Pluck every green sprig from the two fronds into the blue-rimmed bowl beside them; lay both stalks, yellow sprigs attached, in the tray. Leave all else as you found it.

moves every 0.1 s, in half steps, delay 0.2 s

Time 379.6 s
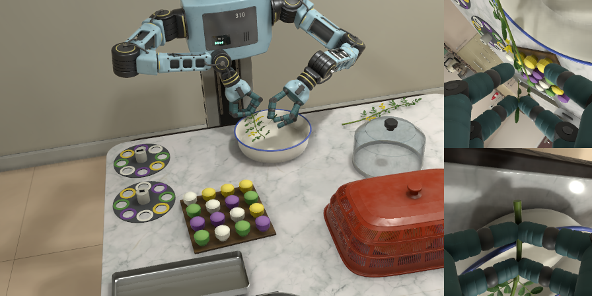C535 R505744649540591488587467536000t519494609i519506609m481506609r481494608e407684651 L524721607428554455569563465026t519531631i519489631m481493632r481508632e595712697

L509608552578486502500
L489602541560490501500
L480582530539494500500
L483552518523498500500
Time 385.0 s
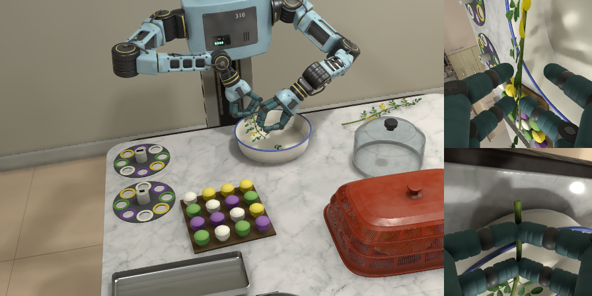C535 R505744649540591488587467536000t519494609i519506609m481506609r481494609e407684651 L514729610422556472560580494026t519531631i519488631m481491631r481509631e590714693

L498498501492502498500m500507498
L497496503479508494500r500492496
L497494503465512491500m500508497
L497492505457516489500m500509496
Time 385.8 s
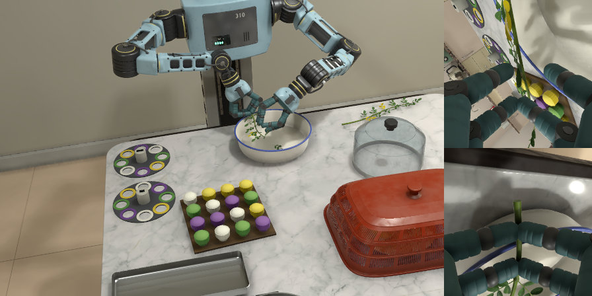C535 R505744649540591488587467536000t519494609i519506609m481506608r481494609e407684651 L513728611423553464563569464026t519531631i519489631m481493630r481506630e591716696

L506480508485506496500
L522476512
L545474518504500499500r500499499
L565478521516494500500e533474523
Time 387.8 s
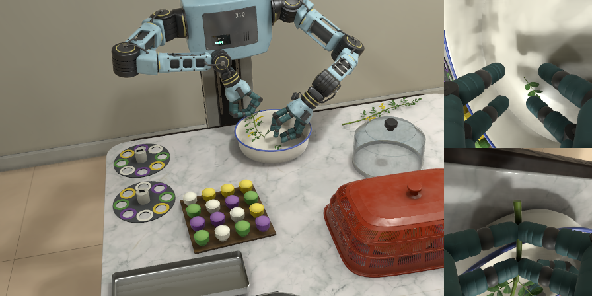C535 R505744649540591488587467536000t519494609i519506609m481506608r481494609e407684651 L527746620431571486569571513030t519525631i519479631m481481632r481519631e594714698

L495404513477520517500e515482504
L468412504474524522500
L446436494474524522500
L433480488481516516500
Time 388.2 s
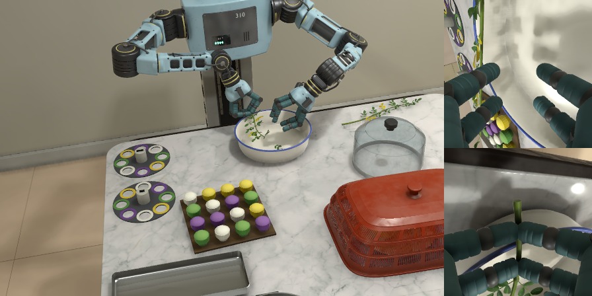C535 R505744649540591488587467536000t519494609i519506609m481506608r481494609e407684651 L527733622425565485565576501032t519524631i519476631m481476631r481524631e597712700

L433512488
L446526492
L462524496
L480514497500500500500
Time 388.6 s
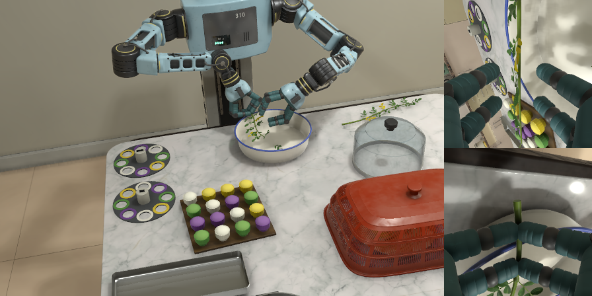C535 R505744649540591488587467536000t519494609i519506609m481506609r481494609e407684651 L515730620419557486558580487032t519524631i519476631m481476631r481524631e592715695

L492506500
hold
hold
Rm500490494r500509494 Lt500507500i500505500m500504501r500495500
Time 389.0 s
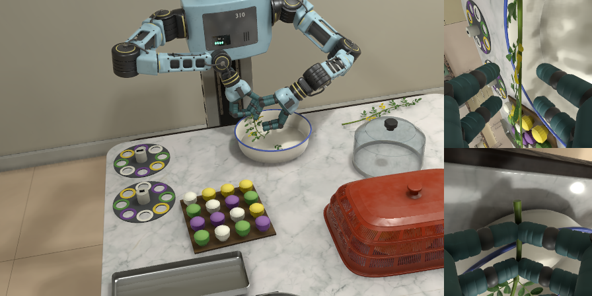C535 R505744649540591488587467536000t519494609i519506609m481506608r481494609e407684651 L513732620419556487558581487032t519524631i519476631m481476631r481524631e591715695

Li500503501r500497501
Li500503501r500496501
Li500504501m500504501r500496501
Lm500505500r500495500
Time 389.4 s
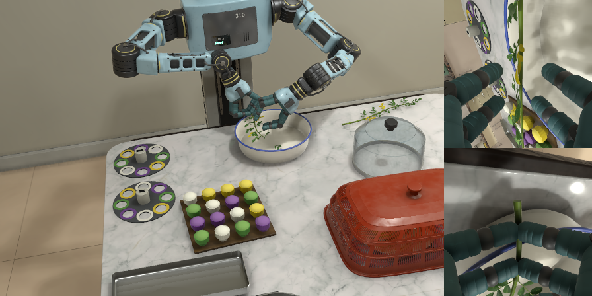C535 R505744649540591488587467536000t519494609i519506609m481506609r481494609e407684651 L513732620419556487558581487036t519530631i519479632m481479632r481521632e591715695

Li500505500m500506499r500494499
Li500505500m500506499r500494499
Li500506499m500506499r500494499
Li500506499m500506499r500494499
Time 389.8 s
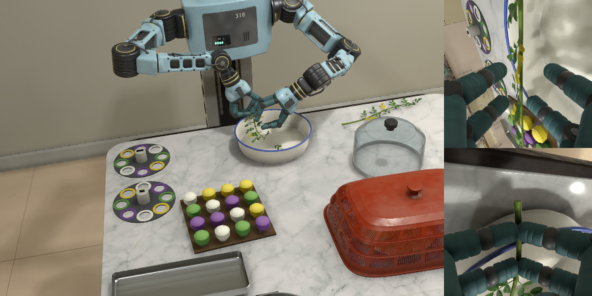C535 R505744649540591488587467536000t519494609i519506609m481506609r481494609e407684651 L513732620419556487558581487031t519531631i519484632m481485631r481515632e591715695

Li500505499m500506499r500494499
Lm500505499r500495499
Lm500504499r500495499
Lm500506499r500494498
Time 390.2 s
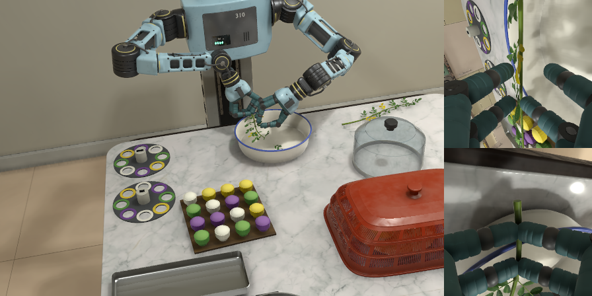C535 R505744649540591488587467536000t519494609i519506609m481506609r481494609e407684651 L513732620419556487558581487026t519531631i519489631m481491631r481510631e591715695

L499500502498502499500r500493498
L498498501486506498500m500507498r500492497
L497494503472510497500m500508496
L497492505460514496500r500491496
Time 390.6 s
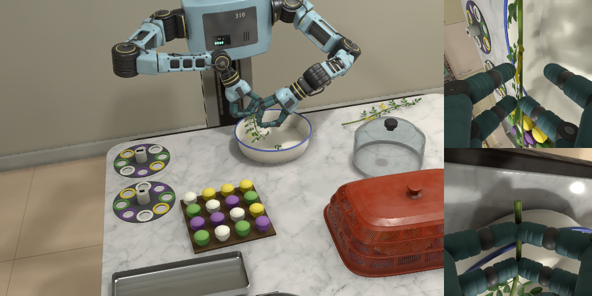C535 R505744649540591488587467536000t519494609i519506609m481506609r481494609e407684651 L513732620419556486558580485025t519531631i519490631m481492631r481509631e591716695

L496492507456516495500
L496492507454518494500m500502499r500497498
L497490505456518495500m500504498r500495497
L497488505466514497500m500506497r500494497
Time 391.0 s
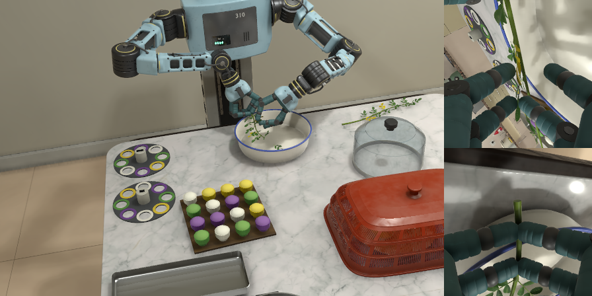C535 R505744649540591488587467536000t519494609i519506609m481506609r481494609e407684651 L512730620419555480558572461025t519531631i519490631m481492631r481508631e592717697

L501486504478508498500m500508496r500492496
L513482507r500492497
L527476507
L547470510502500501500e526478513
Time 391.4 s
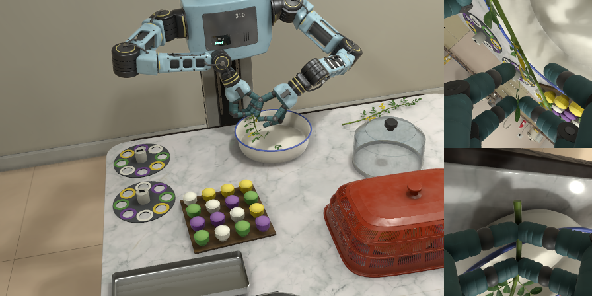C535 R505744649540591488587467536000t519494609i519506609m481506609r481494609e407684651 L512728621418552476556563446025t519531631i519490631m481492630r481508630e593718699

L560470509509496498500
L562490508526484496500
L554516506545474495500
L544542505560464493500
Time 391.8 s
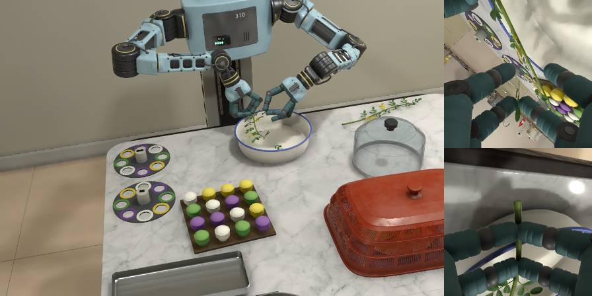C535 R505744649540591488587467536000t519494609i519506609m481506609r481494609e407684651 L520724622419553476557564449025t519531631i519490631m481492630r481508631e597715701

L536556503567460491500
L518572501562462492500
L501584498553468493500
L486582496539476494500
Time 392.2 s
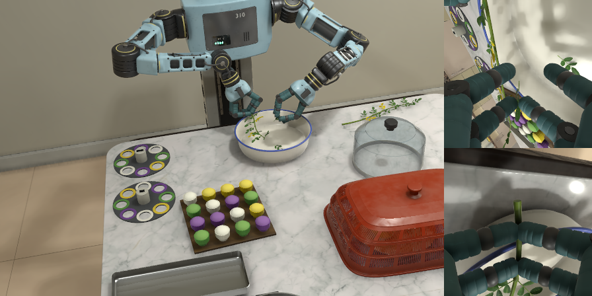C535 R505744649540591488587467536000t519494609i519506609m481506609r481494609e407684651 L528731623426564480567573486025t519531631i519490631m481492630r481508631e599712703

L482568497526484495500
L486542498513490497500
hold
L498504501
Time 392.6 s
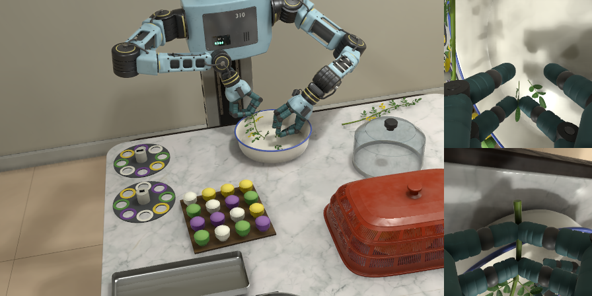C535 R505744649540591488587467536000t519494609i519506609m481506609r481494609e407684651 L527745622430570486569571512025t519531631i519490631m481492630r481508631e596714700

hold
hold
Lm500501500r500499500
Lm500499500r500499500
Lt500502500i500498500m500498500r500502500
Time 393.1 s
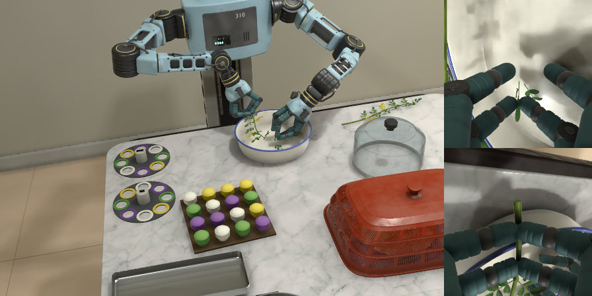C535 R505744649540591488587467536000t519494609i519506609m481506609r481494609e407684651 L526746622430570486569571514025t519531631i519490631m481492630r481508631e596715700

Lt500501500i500497500m500498500
Lt500497500
Lt500493500r500501500
L501490511t500492500i500489500m500488500r500512500
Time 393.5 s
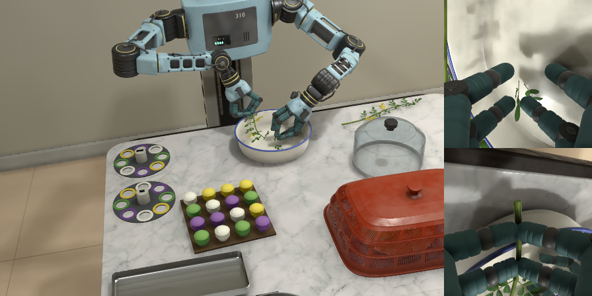C535 R505744649540591488587467536000t519494609i519506609m481506609r481494609e407684651 L526746622430570486569571514027t519531631i519488631m481489631r481510631e596715700

L503474528498502501500r500512500
L504450549493506504500m500490500r500510500
L501426566486510507500r500505500e544476547
Rt500506496m500490493r500510493 L485420564480514511500
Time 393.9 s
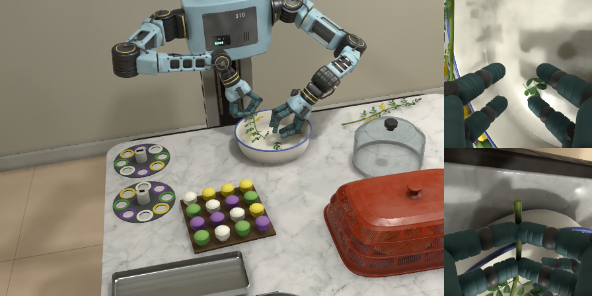C535 R505744649540591488587467536000t519494609i519506609m481506609r481494609e407684651 L527743625430570486569571513028t519524631i519479631m481480631r481520631e597714701

L459428547475518516500
L437458521477518517500
L430496500485512510500
L437520494
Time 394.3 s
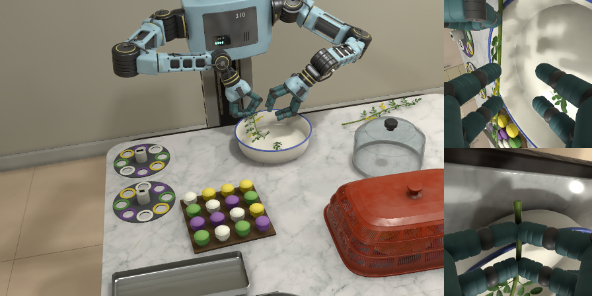C535 R505744649540591488587467536000t519494609i519506609m481506609r481494609e407684651 L523731634424563483564576498030t519523631i519477631m481477631r481523631e603711708

L454528494498502501500
L470520496
hold
hold
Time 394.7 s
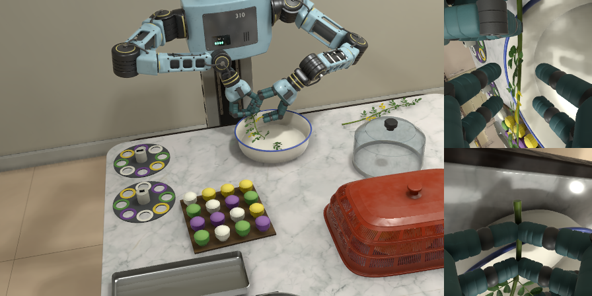C535 R505744649540591488587467536000t519494609i519506609m481506609r481494609e407684651 L512734633422560483562578492030t519523631i519477631m481477631r481523631e598716704

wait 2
Lt500494502i500504501m500503501r500506500
hold
Lt500493501m500504501r500506500
Lt500490499i500505500m500504501r500506500
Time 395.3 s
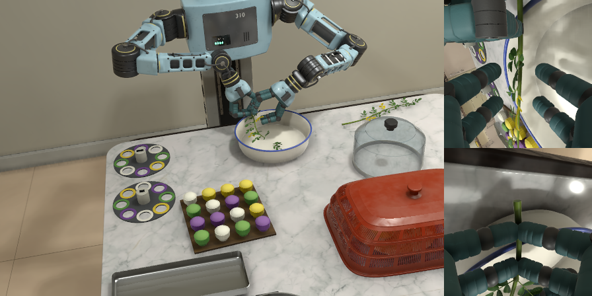C535 R505744649540591488587467536000t519494609i519506609m481506609r481494609e407684651 L512734633422560483562578492026t519521632i519478632m481478631r481525631e598716704

Lt500490498i500506500m500505500
Li500506500m500505500
Lt500497499i500506499m500506499
Lt500498499i500507499m500506499
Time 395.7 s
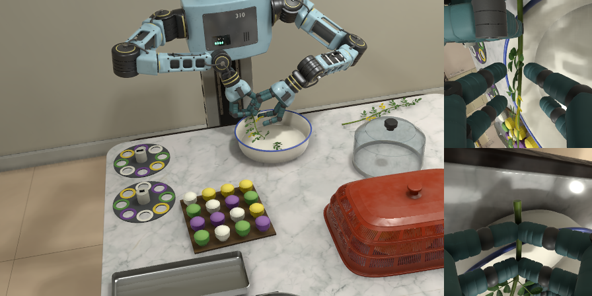C535 R505744649540591488587467536000t519494609i519506609m481506609r481494609e407684651 L512734633422560483562578492012t519511632i519483632m481482632r481531631e598716704

Li500507498m500505499
Li500507498
Lt500499500i500508498
Li500508497
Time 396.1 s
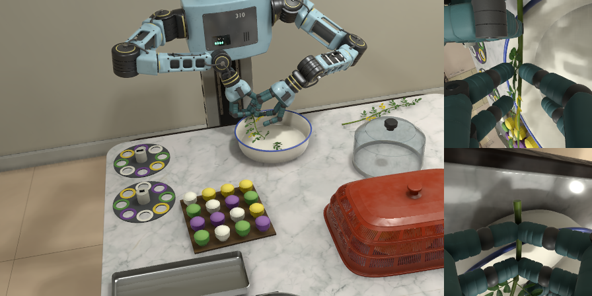C535 R505744649540591488587467536000t519494609i519506609m481506609r481494609e407684651 L512734633422560483562578492003t519508631i519489631m481489631r481532631e598716704

Lt500498500i500509496
L499500502502498501500t500496499
L498498499514494502500t500495499
L498496499526488505500
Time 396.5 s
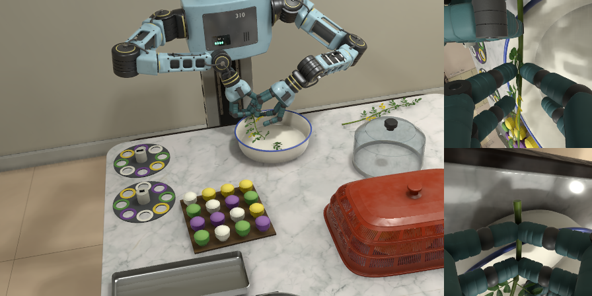C535 R505744649540591488587467536000t519494609i519506609m481506609r481494609e407684651 L512734633422560483562578492002t519509632i519492631m481490631r481532631e598716704

L496492499538484506500
L496492499544482507500
L496492499546482508500
L499492498544482507500
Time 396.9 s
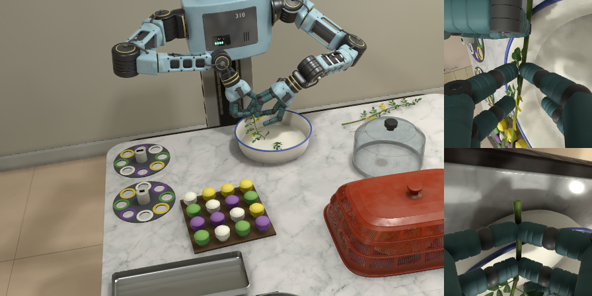C535 R505744649540591488587467536000t519494609i519506609m481506609r481494609e407684651 L512734633421560486560580506001t519509632i519492630m481490631r481532631e597716702

L498488499534486505500
L499484502522492504500
L511480505
L527476509
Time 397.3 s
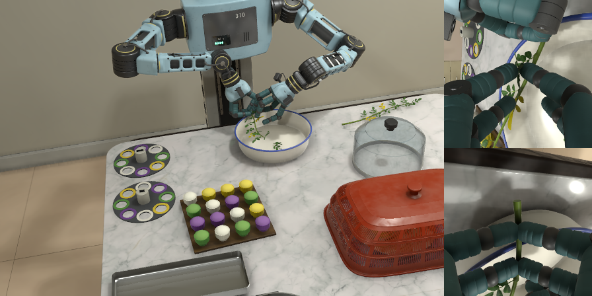C535 R505744649540591488587467536000t519494609i519506609m481506609r481494609e407684651 L511732633420559494555577532001t519509632i519492630m481490631r481532631e595715700

L546472512499500498500
L563474512493502494500e533472525
L568502510481506485500e531478531
L563538504471512478500e527486532
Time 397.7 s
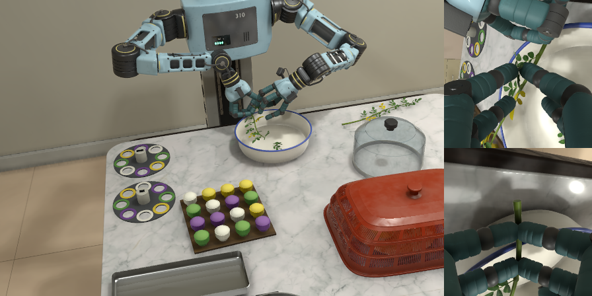C535 R505744649540591488587467536000t519494609i519506609m481506609r481494609e407684651 L515728634420559495554576536001t519509632i519492630m481490631r481532631e597713701

L539572492469512475500
L516588479473510478500
L496584474481508485500
L490568477488504489500
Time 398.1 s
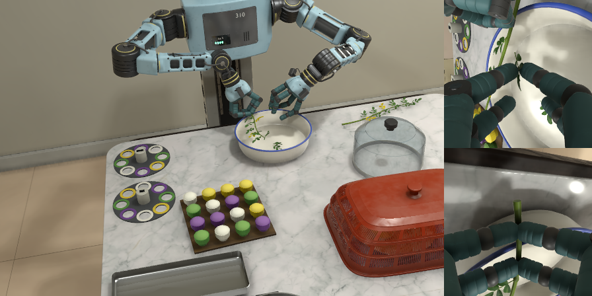C535 R505744649540591488587467536000t519494609i519506609m481506609r481494609e407684651 L526733634426566490563574523001t519509632i519492630m481490631r481532631e602711706

Rm500490492r500510492 L490542485493502494500
hold
hold
hold
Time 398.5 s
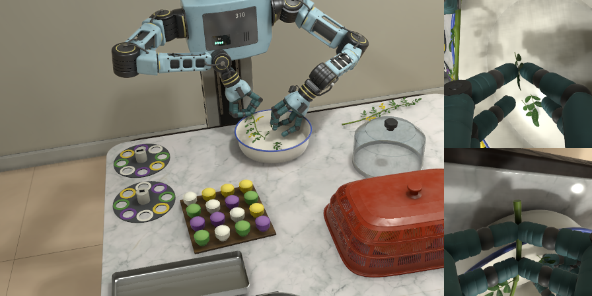C535 R505744649540591488587467536000t519494609i519506609m481506609r481494609e407684651 L525746630430571486569571514001t519509632i519492630m481490631r481532631e599714705

L499498502
Lt500499499i500501500
hold
Lt500501500i500499500m500499500r500501500
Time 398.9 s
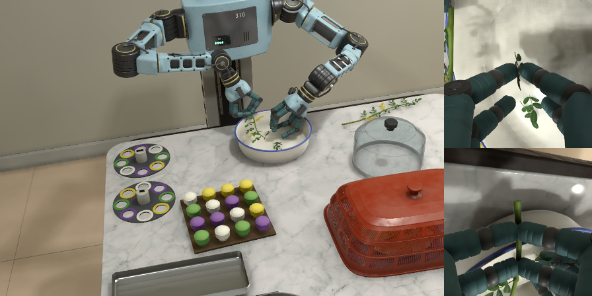C535 R505744649540591488587467536000t519494609i519506609m481506609r481494609e407684651 L525746630431571486569571513001t519509632i519492630m481490631r481532631e599714705

Lt500503500i500497499m500496500r500504500
Lt500505500i500495499m500494500r500506500
Lt500511499i500491500m500492500r500504500
Lt500508499r500499500
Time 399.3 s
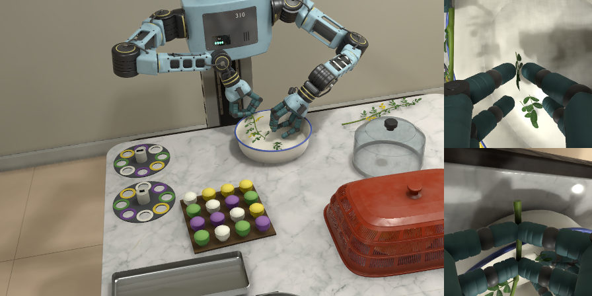C535 R505744649540591488587467536000t519494609i519506609m481506609r481494609e407684651 L525746630431571486569571514005t519512632i519490630m481488631r481534631e599714705

Lt500504499r500495500
L500498500r500492500
L505488489496498501500r500490500
L512476476489498501500i500499500r500490500
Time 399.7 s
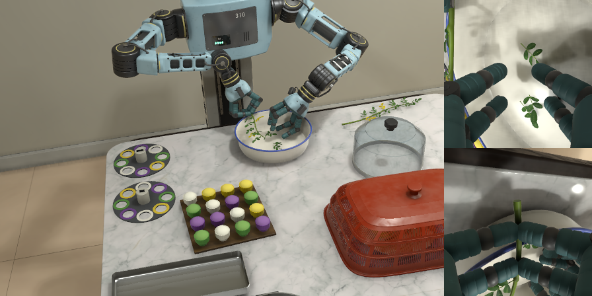C535 R505744649540591488587467536000t519494609i519506609m481506609r481494609e407684651 L525746630431571486569571514021t519520631i519482631m481482631r481534631e599714705

L523460461481496503500r500490500
L530446450474494504500r500492500
L534434449468492504500
L537428462464490505500
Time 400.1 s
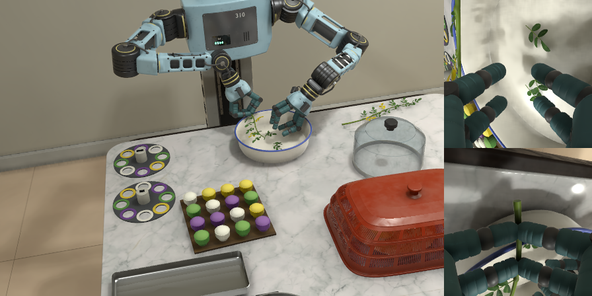C535 R505744649540591488587467536000t519494609i519506609m481506609r481494609e407684651 L528740624430568478568573508022t519520631i519481631m481481631r481521631e600713704

R499498502 L540418488453488506500
R499494504 L543410516444486510500
R503486511502498499500 L544406528439486511500
R511480521502494499500 L543410526442488509500
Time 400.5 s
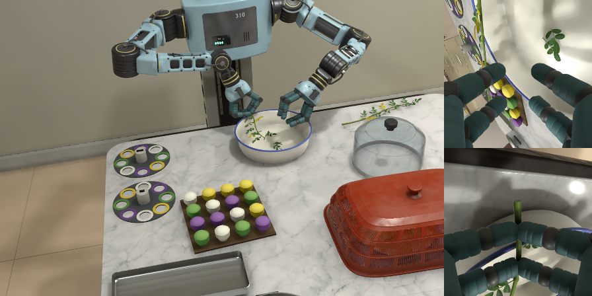C535 R505744649540591488587467536000t519494609i519506609m481506609r481494609e407684651 L534728619430559461566575496022t519520631i519481631m481481631r481519631e602712707

R517478531504492499500 L535432493455490507500e518486542
R523480539506490500500 L529458454472494505500e496504493
R525480540507490498500 L520480433
R526480542507488498500 L513494435
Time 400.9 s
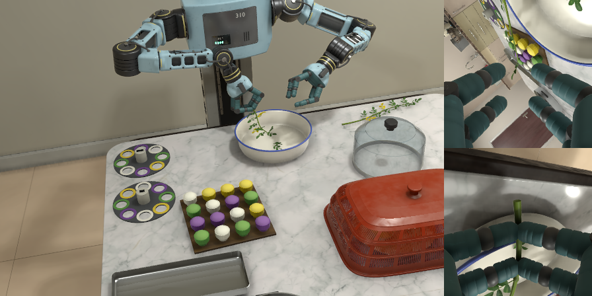C535 R507741652540591491586466538000t519494609i519506609m481506609r481494609e408684650 L542714620431540440563574477022t519520631i519481631m481481631r481519631e610708722

R526480544507488498500 L504498460498500499500
R526480544509488498500
R524480542510490494500e520498495 L499500498
R520482534513492489500e502502499 Le501498498
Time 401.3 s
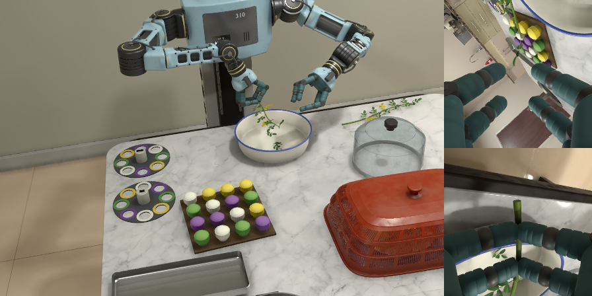C535 R512738660542591497583463543000t519494609i519506609m481506609r481494609e413683649 L544713610431537438562574474022t519520631i519481631m481481631r481519631e606711715

R510484525519494476500
R500484515525498467500
R492484506530500458500
R488486505530500456500
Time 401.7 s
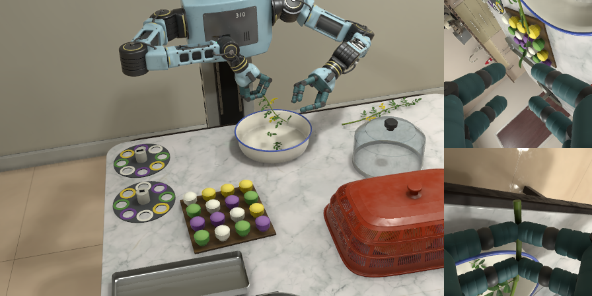C535 R515734666551585509576450542000t519494609i519506609m481506609r481494609e411685649 L544713610431537438562574474022t519520631i519481631m481481631r481519631e606710714

R491488504531500454500
R491488504533500455500
R491488502533500453500 L499498502
R491490504533502453500i500489490r500511491
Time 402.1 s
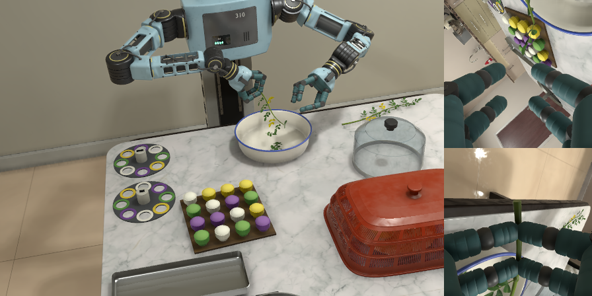C535 R514732666569569522562428532000t519494609i519506609m481506609r481494609e401692654 L544713610431537438563574474022t519520631i519481631m481481631r481519631e606710714

R491490504533502455500
R493490504530502456500
R493490502527502462500
R495494503520502470500
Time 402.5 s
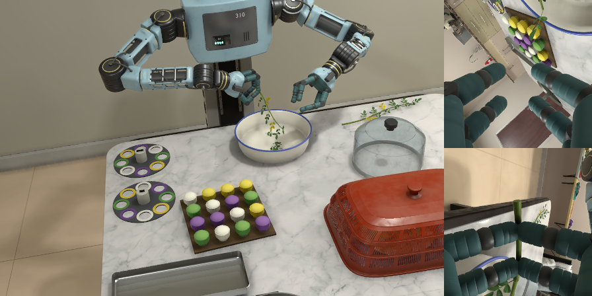C535 R513729667585542532540409515000t519494609i519506609m481506609r481494609e392702662 L544713610431537438563574474022t519520631i519481631m481481631r481519631e606710714

R497496503511500480500
hold
hold
hold
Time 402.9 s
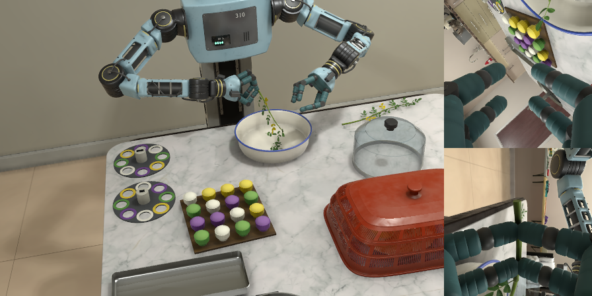C535 R513728667590524535524403505000t519494609i519506609m481506609r481494609e389711668 L544713610431537438563574474022t519520631i519481631m481481631r481519631e606710714

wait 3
R499498504
hold
hold
R499500502
hold
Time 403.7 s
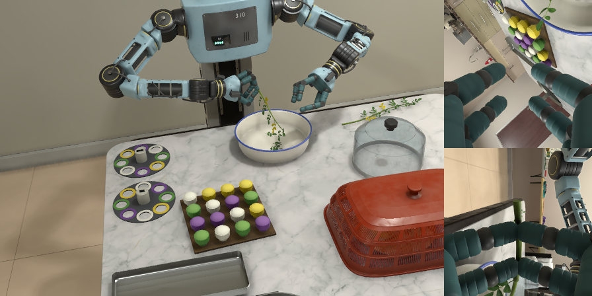C535 R513728668591523536523403505000t519494609i519506609m481506609r481494609e389712668 L544713610431537438563574474022t519520631i519481631m481481631r481519631e606710714

hold
R502502501493500511500
R506504502484500521500e510458470
R510508501472500534500
R513512499463500546500
R515512498457502553500
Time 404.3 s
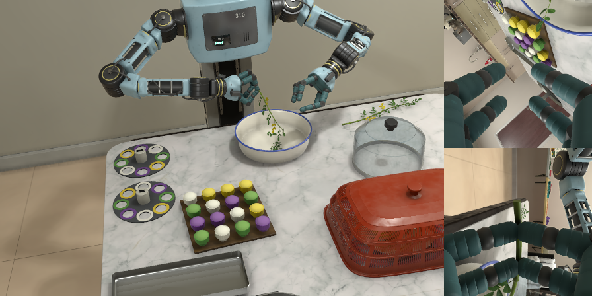C535 R514729668589532534530405510000t519494609i519506609m481506609r481494609e391706664 L544713610431537438563574474022t519520631i519481631m481481631r481519631e606710714

R516514496457502555500
R509514490457504553500
R499516479460508549500 L498498501
R481516462465512545500 L490500497
